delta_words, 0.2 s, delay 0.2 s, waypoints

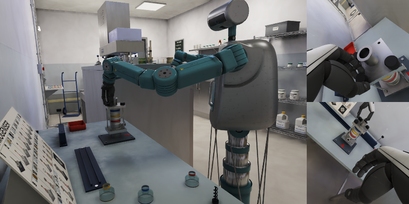R 99 135 1328, 0 100 0, -89 0 -45, 38, tips 14 20 124, 24 73 125, 7 73 125. L -235 185 1031, 0 100 0, 58 0 -81, 20, tips 18 -29 124, 24 -64 125, 5 -64 125. Base. Camera 393, -1 18 98, 100 3 0

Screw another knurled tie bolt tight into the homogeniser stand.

R right 1t499501500i500500500m500500500 L down 1 ccw 48 open 1t500499500i500500500m500498500 B500500500
